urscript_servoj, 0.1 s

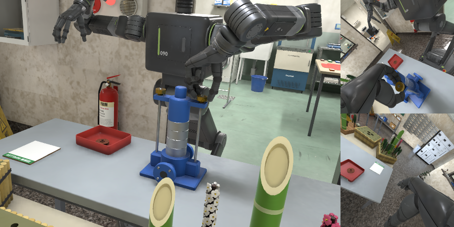R joints 113 96 -69 140 -86 91 -136, 292 -339 324, 0 0 -100, 100 0 0, 96, tips 15 -12 123, 21 106 124, 4 106 125, -13 107 122, -28 104 102. L joints 120 56 -117 79 142 -86 -86, 456 308 255, -1 1 -100, 24 97 1, 29, tips 17 -24 124, 23 -69 125, 6 -67 124, -10 -41 59, -22 -41 54. Torso joints 275. Base. Camera 1184 612 455, -83 -45 -31, -50 86 7
servoj([1.9759, 1.6818, -1.2120, 2.4467, -1.4994, 1.5870, -2.3706]) # right
rq_move(0) # right
set_thumb([0.015, -0.012, 0.123]) # right
set_index([0.021, 0.106, 0.124]) # right
set_middle([0.004, 0.106, 0.125]) # right
set_ring([-0.013, 0.107, 0.122]) # right
set_little([-0.028, 0.104, 0.102]) # right
servoj([2.0935, 0.9816, -2.0483, 1.3837, 2.4740, -1.4986, -1.5069]) # left
rq_move(178) # left
set_thumb([0.017, -0.024, 0.124]) # left
set_index([0.023, -0.069, 0.125]) # left
set_middle([0.006, -0.067, 0.124]) # left
set_ring([-0.010, -0.041, 0.059]) # left
set_little([-0.022, -0.041, 0.054]) # left
set_torso([0.275])
set_base([0.000, 0.000, 0.0000])

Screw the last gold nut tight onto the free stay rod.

servoj([1.9750, 1.6824, -1.2128, 2.4464, -1.5005, 1.5863, -2.3714]) # right
servoj([2.1735, 1.1348, -2.0813, 1.5987, 2.3382, -1.1974, -1.0469]) # left
rq_move(173) # left
set_thumb([0.015, -0.024, 0.125]) # left
set_middle([0.006, -0.070, 0.125]) # left
set_ring([-0.010, -0.040, 0.063]) # left
set_little([-0.021, -0.040, 0.057]) # left
set_base([0.000, 0.000, 0.0001])
